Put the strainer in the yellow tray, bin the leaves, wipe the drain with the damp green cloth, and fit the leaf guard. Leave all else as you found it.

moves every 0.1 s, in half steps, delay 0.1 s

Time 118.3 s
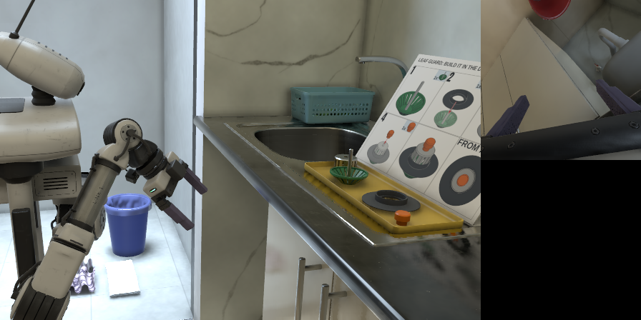C515 R479600515567573515518465592110e410630462

hold
R500498500
R500494500e500494500
R500486500e500486500
R500478500e500478500
R500474500e500474500
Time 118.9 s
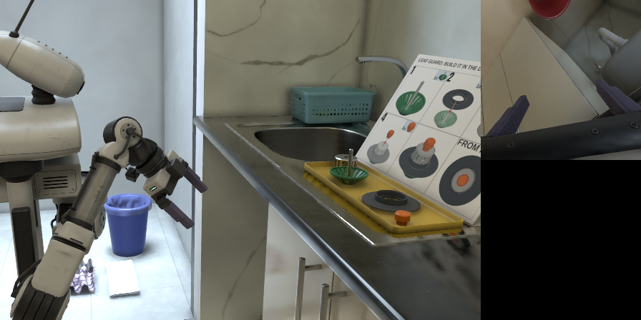C515 R479599515567573515518465592110e410629462

R500468500e500468500
R500460500e500460500
R500452500e500454500
R500448500e503450500
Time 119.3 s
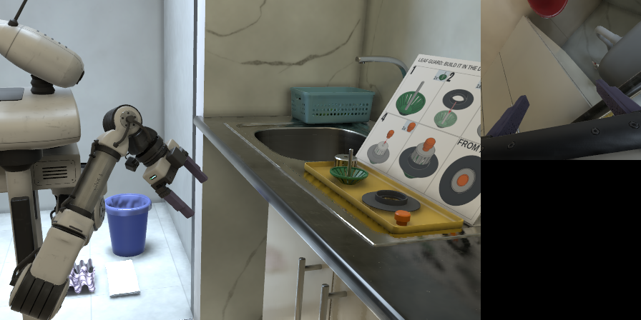C515 R479592515567573515518465592110e410622462

R500446500e503448500
R500448500e501446501
R500450500e500450500
R500454500e500454500
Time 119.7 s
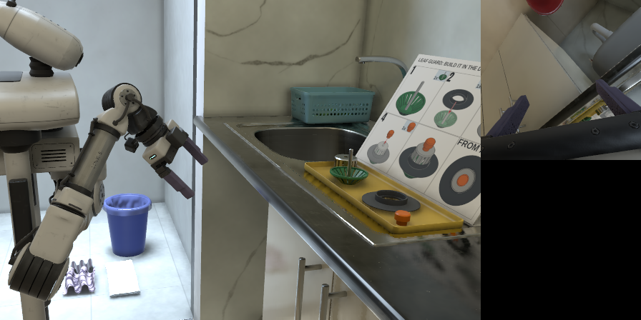C515 R479581515567573515518465592110e410611462

R500456500e500456500
R500458500e500458500
R500458500e500458500
R500460500e500460500
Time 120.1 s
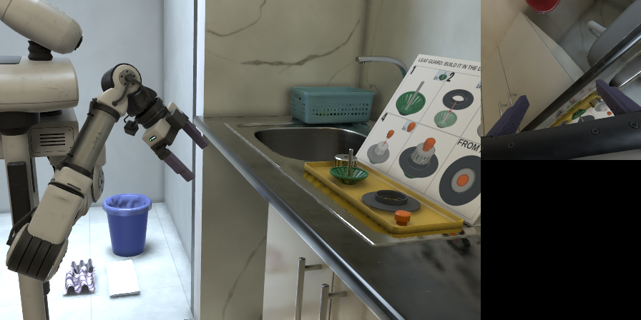C515 R479571515567573515518465592110e410602462

R500462500e500462500
R500464500e500464500
R500466500e500466500
R500468500e500468500
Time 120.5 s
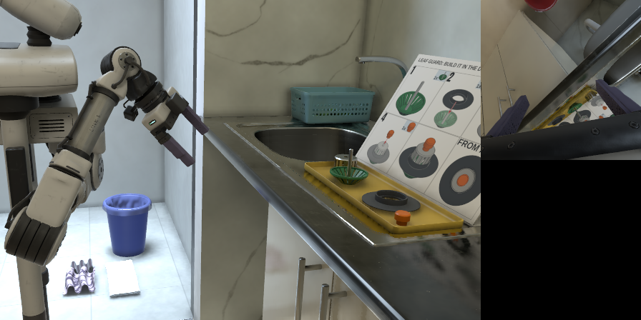C515 R479563515567573515518465592110e410594462

R500472500e499470501
R500464500e500464500
R500458500e500458500
R500460500e500460500
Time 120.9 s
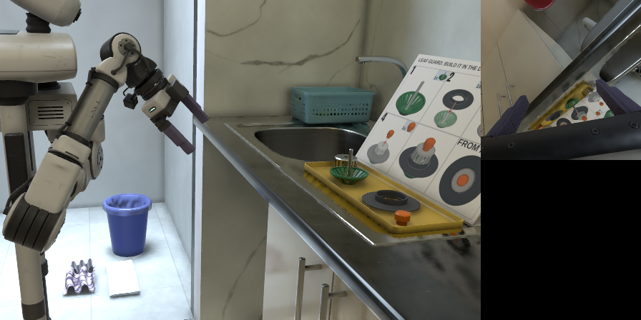C515 R479557515567573515518465592110e410587462

R500462500e500462500
R500464500e500464500
R500464500e500464500
R500466500e500466500
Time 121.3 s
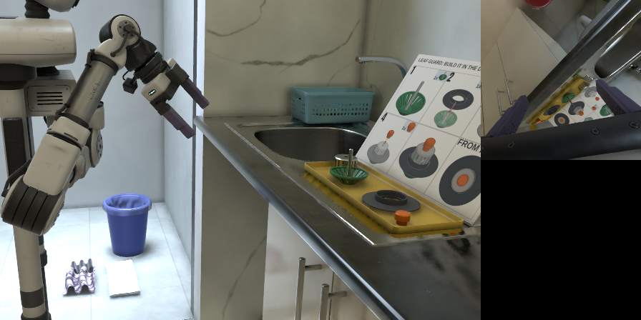C515 R479548515567573515518465592110e410579462

R500466500e500468500
R500460500e500460500
R500458500e500458500
R500458500e500458500
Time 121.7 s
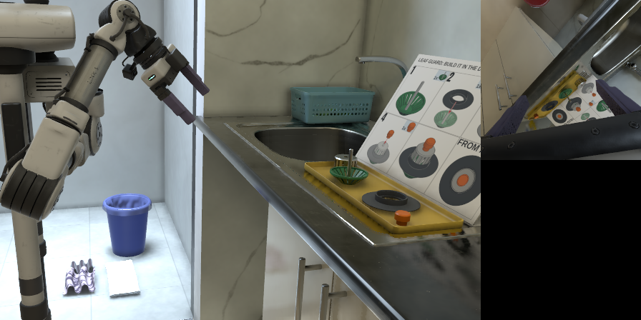C515 R479541515567573515518465592110e410571462

R500458500e500458500
R500458500e500458500
R500460500e500460500
R500462500e500462500
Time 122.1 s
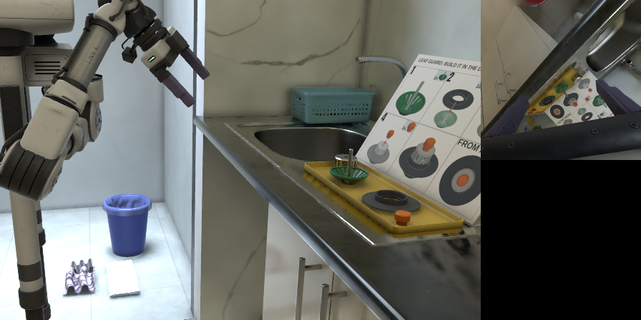C515 R479532515567573515518465592110e410563462

R500462500e500462500
R500464500e500464500
R500468500e499466501
R500462500e500462500
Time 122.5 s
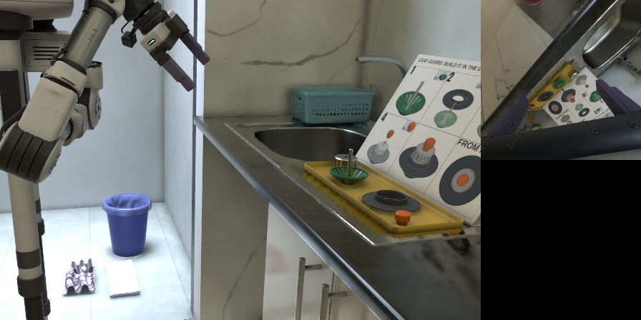C515 R479524515567573515518465592110e410555462

R500458500e500460500
R500454500e500456500
R500452500e500452500
R500452500e500452500
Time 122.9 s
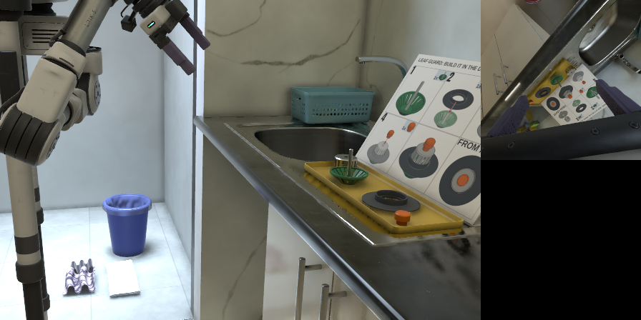C515 R479516515567573515518465592110e410547462

R500452500e500452500
R500456500e500456500
R500462500e497460500
R500468500e497468500
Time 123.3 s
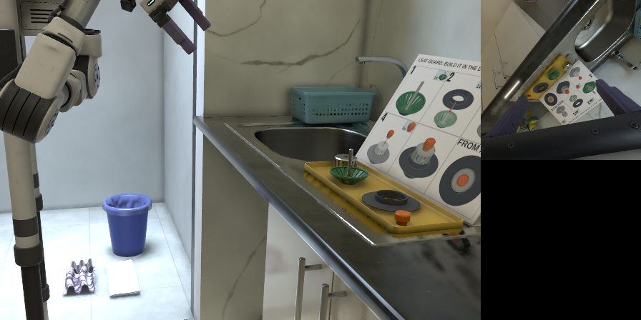C515 R479506515567573515518465592110e410537462

R500474500e497474500
R500480500e500482500
R500488500e500488500
hold
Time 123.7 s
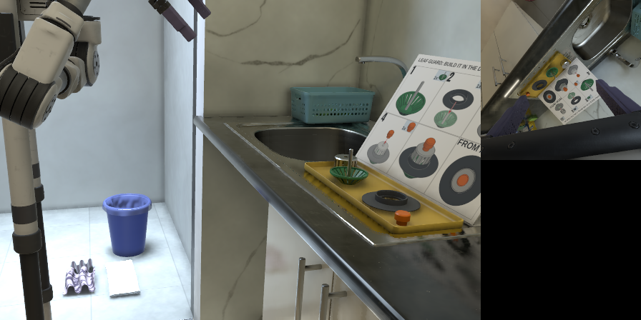C515 R479501515567573515518465592110e410531462

hold
hold
B503497497
B510489489
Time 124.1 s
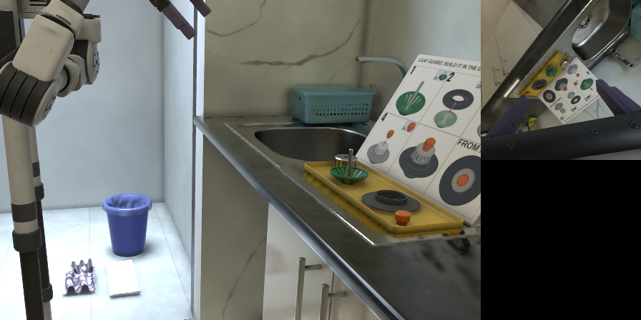C515 R479500515567573515518465592110e410530462

B519479479
B524472473
B525472473
B519479479
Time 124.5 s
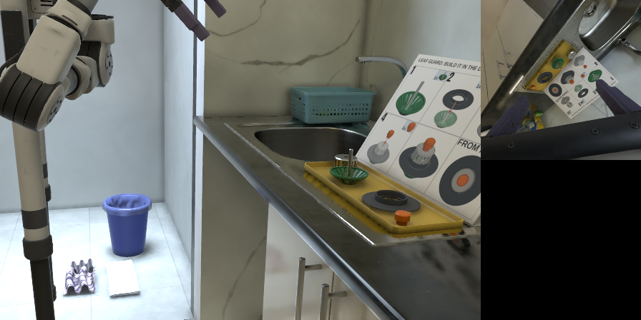C515 R488500501567573511523465591110e415530455

B509490489
hold
hold
hold
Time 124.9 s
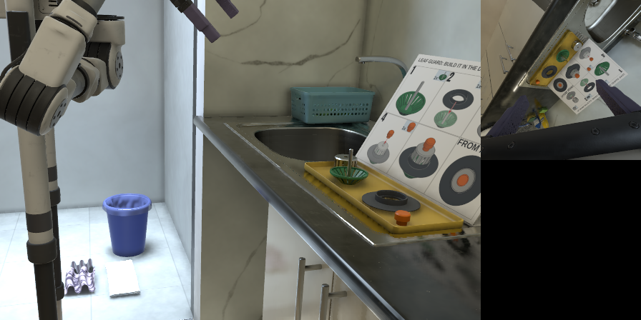C515 R492500495568573510526465590110e418530448

hold
hold
hold
hold
hold
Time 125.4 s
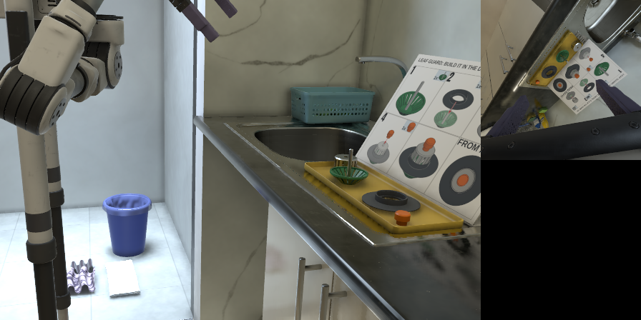C515 R492500495568573509526465590110e418530449

R509508516506506503460e487486498
R520518536511512503460e477462502
R533528557517520506460e466438501
R541534568522524510500e494434503
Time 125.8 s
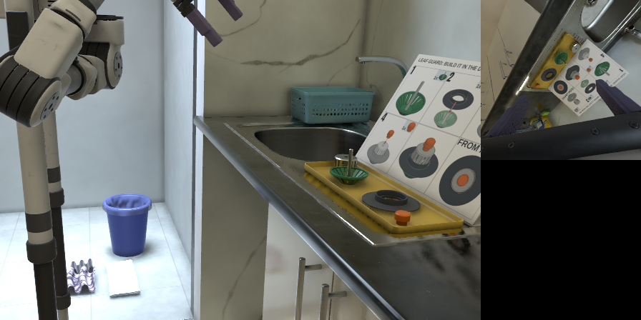C515 R495502500567574509531461586110e416527448

R546538577525528510500e530442503
R547540582525528510460e552448504
R547540582525530510460e562446509
R546538580525530510460e569446513
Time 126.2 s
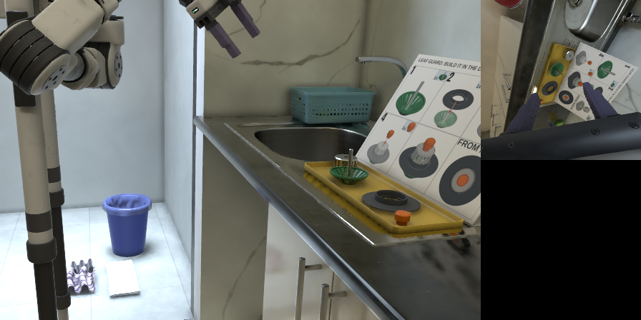C515 R504510516563577509551451571063e419514449

R547538579522530510472e576446518
R549538580522530510500e591458523
R547540582522530510500e596464529
R547540582522530510500
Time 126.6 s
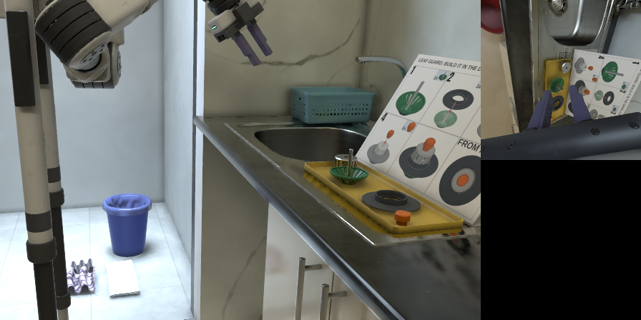C515 R514518532559580509568445549028e435504452

R549538580522530510500
R549538580522532510500
R549538580522532510500e587468554
R547538582521532508500
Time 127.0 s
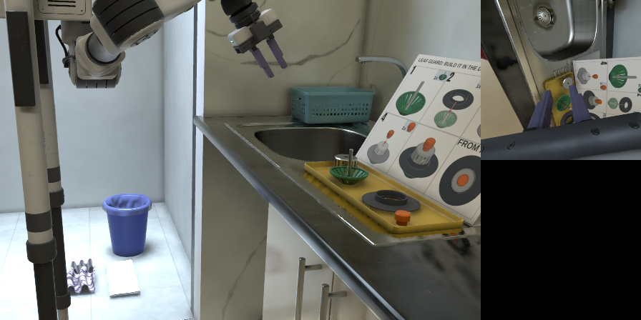C515 R524527549555583509580445524028e455497461

R546538580519532509500
R547538579519532509500e593512564
R549540577519532509500e595534565
R546542577519532509500
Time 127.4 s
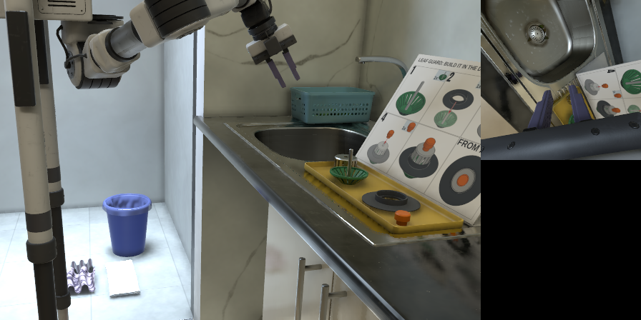C515 R534534565551586508586449497028e473494473

R545546573519532509500
R541550568519534509500
R538556563518534508500
R537558558517534509500e548528559
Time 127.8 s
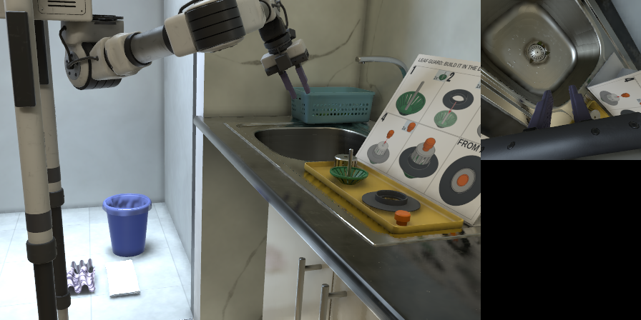C515 R543544580546588509586458470028e488500487

R534562553517532509500e541532552
R533568548517534509500e536538546
R531574543517534509500e533546545
R528576540517534509500e528548540
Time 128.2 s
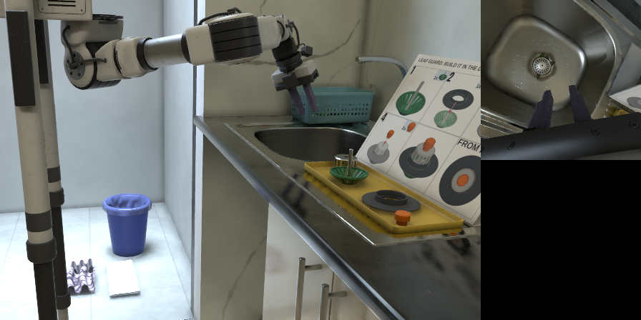C515 R550558590542590508578469445028e498507498

R525580534517534509500e525552539
R523582531514534509500e521554535
R521588527514534509500e518556535
R520590525514534509500e514558530
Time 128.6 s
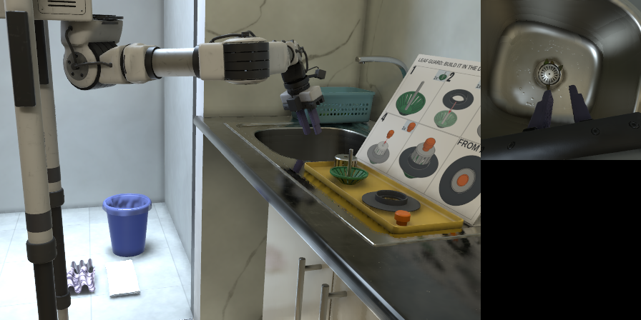C515 R556575597537592508564481425028e503517506

R520592522514534509500
R519592524514534509500
R519592521512536508500e507556534
R517584519511534509500e505548536
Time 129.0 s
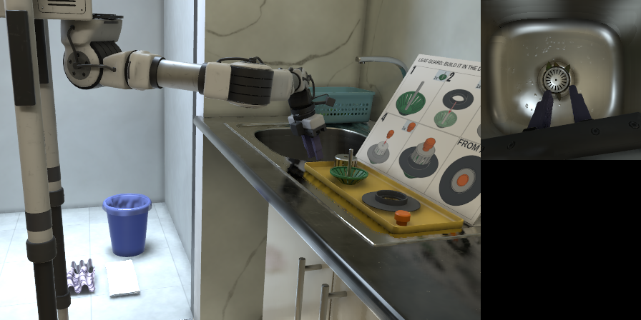C515 R560594602533594508544493410028e506530513

R513566515508526506500e502540526
R509546510507518505500e501530518
R505524506
hold
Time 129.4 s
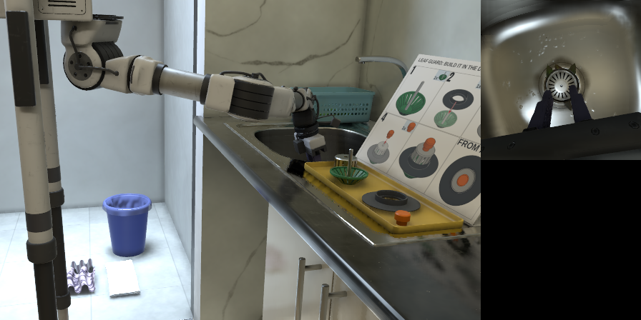C515 R563607605529595508528500404028e506538519

hold
R500500500500500500500
hold
R500508500501496507500
R501518499502492514500
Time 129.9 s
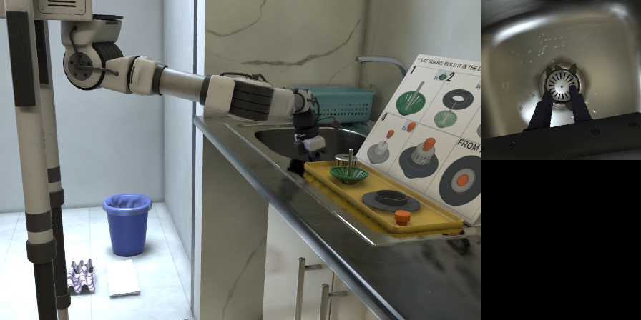C515 R563607605529595508528500404028e506539519

R503528497503488524500
R503536497506484530500
R504538496507482531500
R503538494507482531500
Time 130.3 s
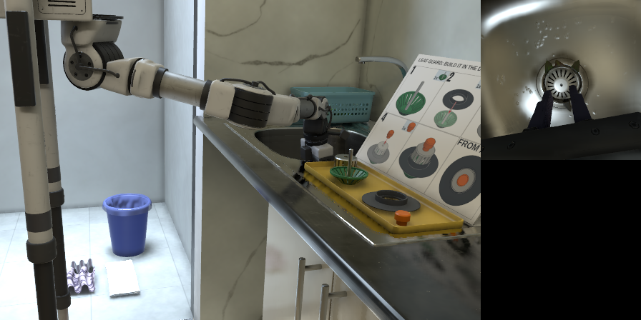C515 R563613605511598513536509407028e506543522

R502532496506484524500
R500530497506488519500
R501528499504494510500
R501528499501496507500
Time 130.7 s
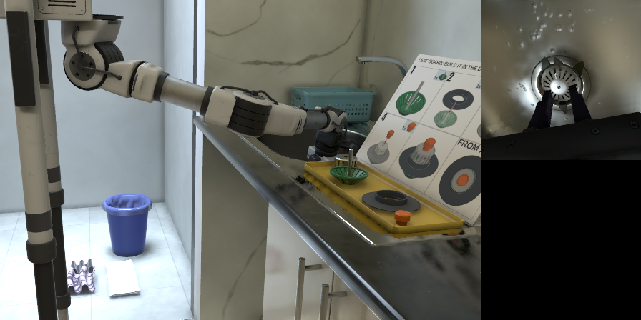C515 R564620604493598518543520412028e506549528

R500524503
R498520504
R495512507
R494502511e500498503
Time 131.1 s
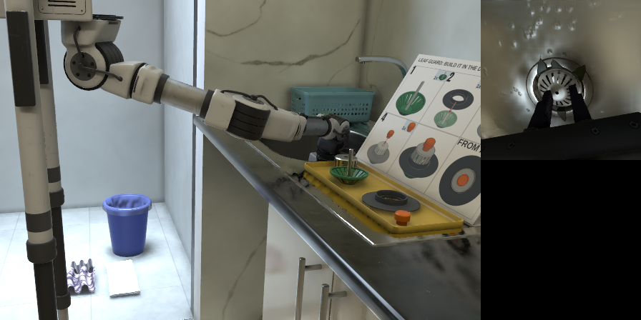C515 R564625604490598518544521413028e505551531

R494500514e501494504
R494498514e501494504
R495498513
R494496511500500500500
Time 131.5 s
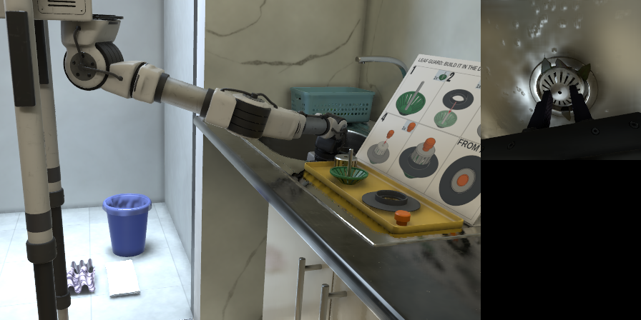C515 R563624606491598518544520412029e506551532

R492494512499500499500
R492492512493500495500
R492494512486500494500
R492494512482500492500
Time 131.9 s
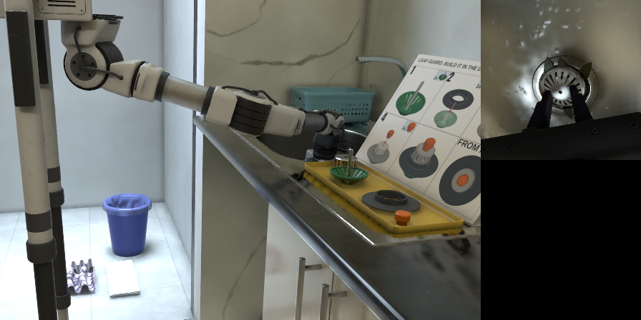C515 R562623607494599513544515411029e506549532

R492498512479500489500
R494498514478500488500
R491498514476500489500
R491498514475498487500
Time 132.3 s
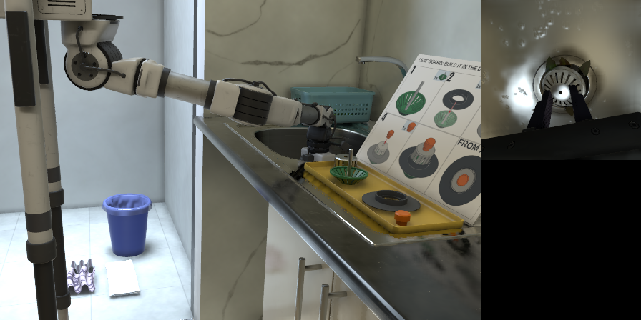C515 R562621608502600497544496410029e507545538

R492498512475498487500e503480548
R494500514475500487500
R492500512475500487500
R492502512475500487500
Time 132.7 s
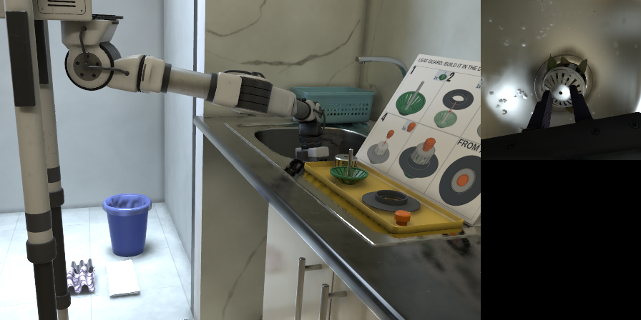C515 R561620609512597478543475413029e508541547

R492502512476500489500
R492502512478500490500
R494502511482500492500
R495502510489500494500
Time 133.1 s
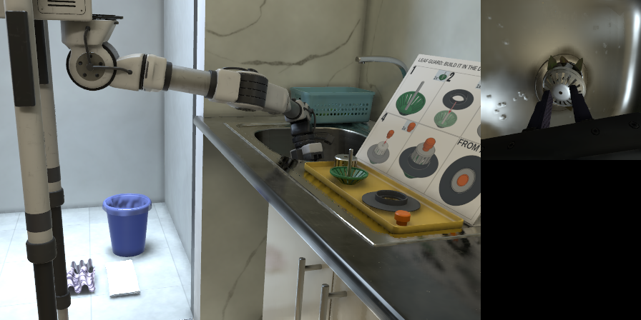C515 R560619611520590461540456420029e506540558

R495502510494500497500
R495500510
R495492510500500500500
R498482504
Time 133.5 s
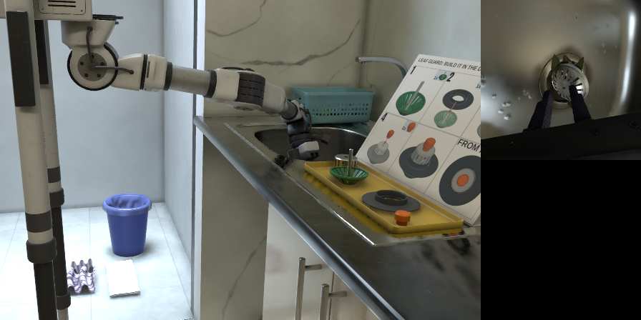C515 R559619613521588457539452422028e505540563

hold
R500496500
hold
hold
R502500496506502503532
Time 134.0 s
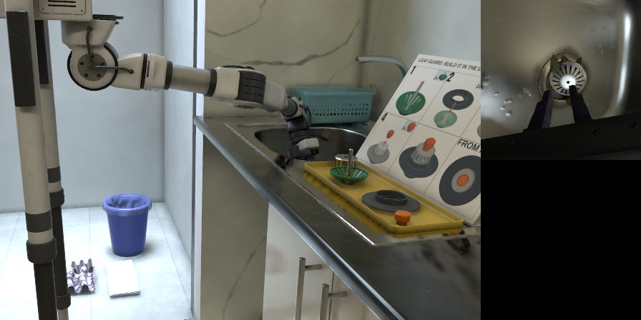C515 R559617613522588457539452421028e505539562

R505502490515502508500e510492469
R508502482524504511500
R508502479529506514500
R510502478535506517500
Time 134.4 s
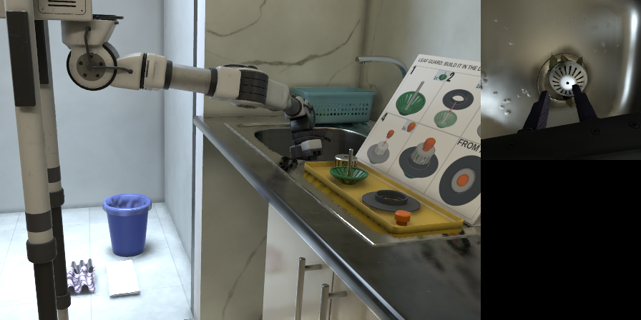C515 R560617612517592465540461417045e507538556

R511504476535504517500
R511504476535502517500
R511504476535502517500
R511504474536502516500
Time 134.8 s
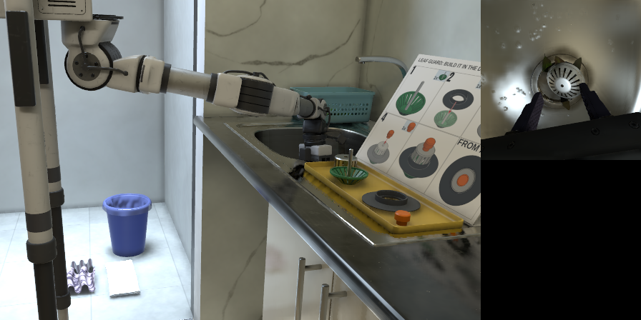C515 R562617607505599488540487409060e508541541

R511502474535500514500e493524439
R510506478531500513500e491520451
R506508483524500511500
R503518489514500506500
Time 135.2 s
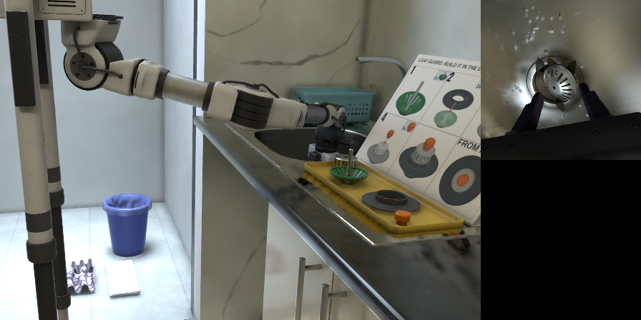C515 R565618602495599512540513409060e507546529

R502522496508500503500
R498524504
R497520508
R494510514
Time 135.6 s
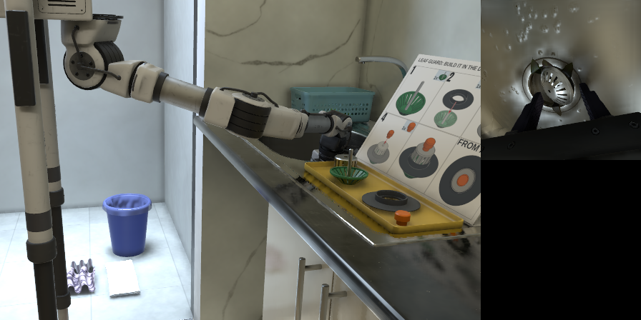C515 R565622600492598520539521410060e505550527

R492502518
R492496521
R490492522
R490490522
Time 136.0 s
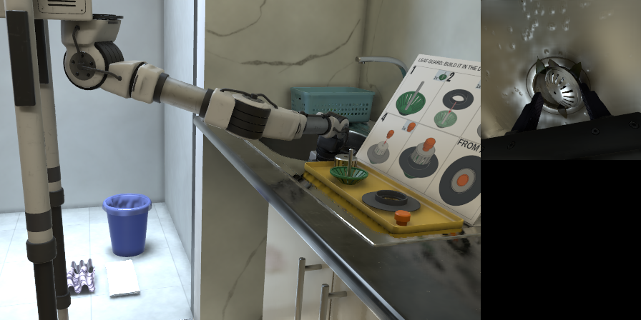C515 R564623604492598519539521410060e505550529

R490492522
R490494522
R492496518500500500485
R495496510
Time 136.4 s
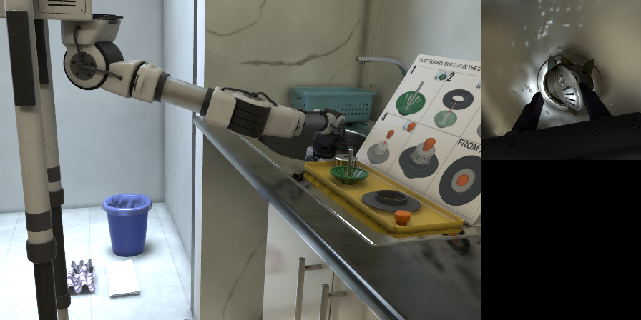C515 R562621608492598519539521410060e506550531

R500496500500500500470
R503496494
R503498492500500500464
R503498492e503492494
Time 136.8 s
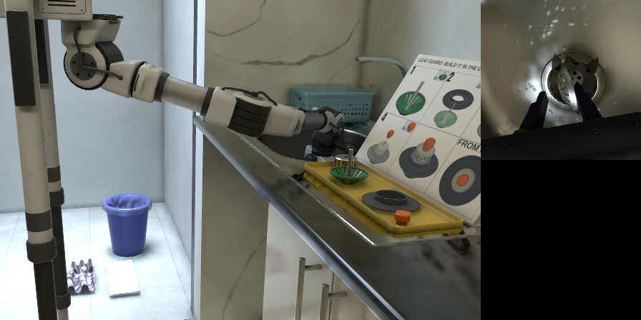C515 R561620609492598519539521410037e506550532

R503498492
R503498494
hold
R500500500500500500485
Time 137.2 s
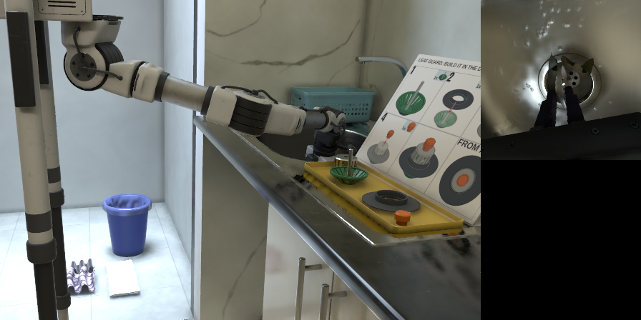C515 R562620607492598519539521410015e506549531

hold
hold
hold
hold
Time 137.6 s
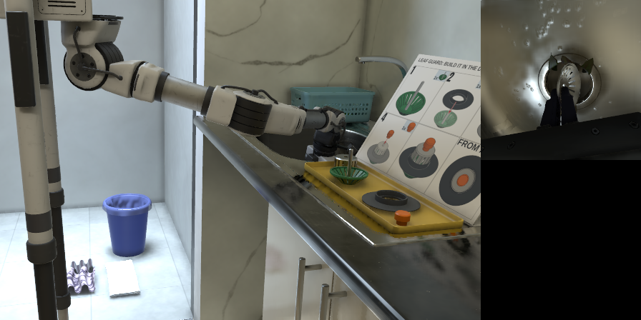C515 R562620607492598519539521410004e506549531

hold
R501484499493500495500
R501464499486500491500
R500440497480500483500
R499424496476500479500
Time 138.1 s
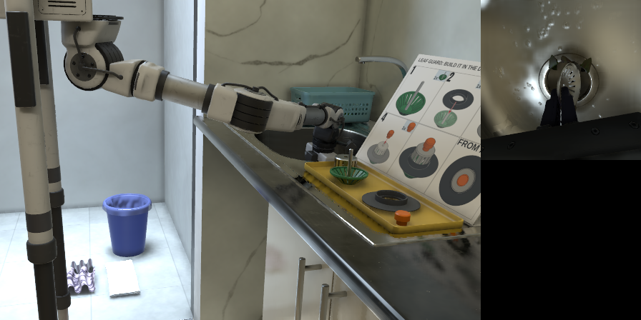C515 R562617607495599515540515410004e507546531

R499410490474498480500e511428503
R496404484477496483500e507424496
R494398473482490486500e502430479
R492394467488488490500
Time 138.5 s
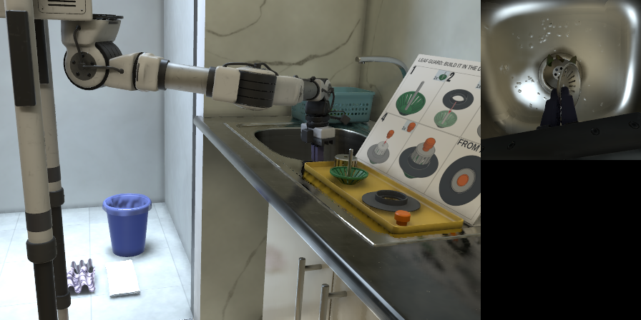C515 R562599606509600498542494409004e509532530

R492392461490486492500e496434466
R491394460492486494500e491434460
R492396456492486494500e488436460
R492396450492486494500e486440461
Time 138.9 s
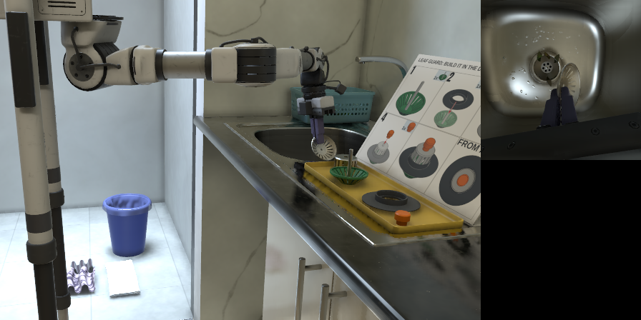C515 R560577598516598492549484414004e508519523

R496406439490486495500e480446451
R498414429492486497500e477450448
R503426417492486497500e470456438
R506438405490486495500e466466430
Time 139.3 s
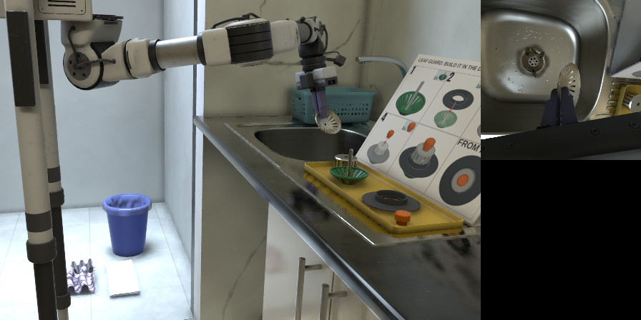C515 R558557586522597488557477421004e504508513

R511454396490488495500e464476427
R512466392493490495500e460480426
R512482389494492497500e458490427
R515492389493492498500e458500430
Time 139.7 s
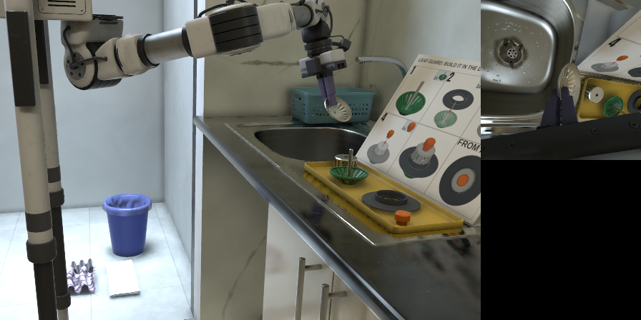C515 R560547565526595484563471428004e496502498

R517500388493492498500e458502436
R518502386493494498500e455500438
R517502385494494497500
R518502386494494497500
